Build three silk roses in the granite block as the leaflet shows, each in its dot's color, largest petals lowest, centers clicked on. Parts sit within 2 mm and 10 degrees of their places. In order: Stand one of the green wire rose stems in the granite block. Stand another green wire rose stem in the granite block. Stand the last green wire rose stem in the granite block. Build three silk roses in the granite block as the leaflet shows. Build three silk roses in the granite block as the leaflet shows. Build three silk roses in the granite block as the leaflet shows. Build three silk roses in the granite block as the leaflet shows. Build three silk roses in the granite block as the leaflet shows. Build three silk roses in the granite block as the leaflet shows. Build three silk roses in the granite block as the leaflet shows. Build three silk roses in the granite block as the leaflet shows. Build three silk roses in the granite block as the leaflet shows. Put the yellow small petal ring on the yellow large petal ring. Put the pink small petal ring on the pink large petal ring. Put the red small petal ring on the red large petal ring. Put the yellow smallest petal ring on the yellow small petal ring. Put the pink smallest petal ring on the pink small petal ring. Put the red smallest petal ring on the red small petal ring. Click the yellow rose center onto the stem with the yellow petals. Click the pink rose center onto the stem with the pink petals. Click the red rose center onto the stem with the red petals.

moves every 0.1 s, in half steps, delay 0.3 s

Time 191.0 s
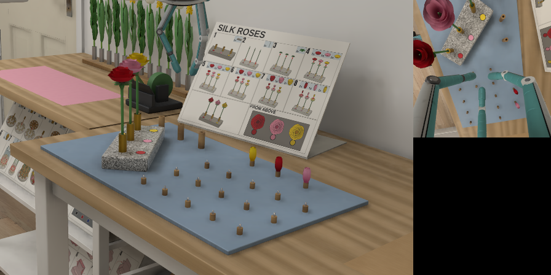C517 R495572601499600500600501497028t500479699i518510699m482510699e489514514

R590584508499494498500i500500501m500500501
R588586508501494497500t500501500m501499500
R582586508t500499500m500500501
R573580507t500499500
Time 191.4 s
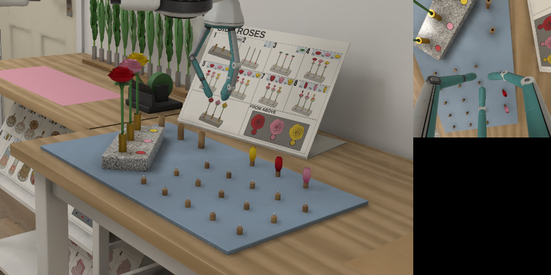C517 R512586603499600500600501501027t500480699i517510699m483510699e489519517

R556566506
R539546505
R520526502
hold
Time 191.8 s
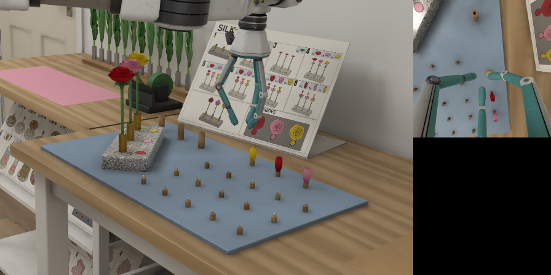C517 R526601604499600500600501503027t500480699i517510700m483510700e488525523

R500500500499500498500
hold
hold
R496496499
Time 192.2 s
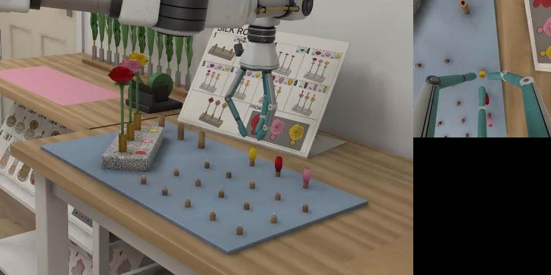C517 R531606605500600500600500503028t500480699i517510700m483510700e487528526

R496502499
R496512499
R496526499
R496538499
R497542499
